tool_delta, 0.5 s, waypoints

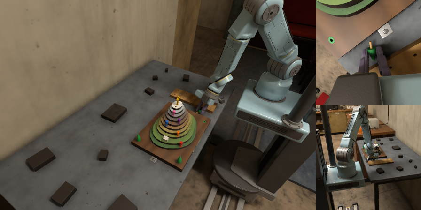R 252 629 717, -37 90 -25, -55 0 83, 17. Base. Camera 1445, 3 64 77, 100 -5 0

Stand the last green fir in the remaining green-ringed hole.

R505500490500499500483 B500500500
